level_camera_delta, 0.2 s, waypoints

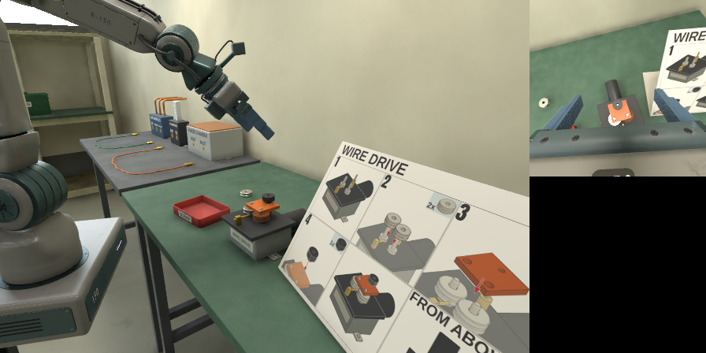R -21 121 691, 63 73 25, 39 -2 -92, 110. Camera 1256, -1 32 95, 100 2 0

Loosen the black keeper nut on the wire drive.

R474557499483494527500
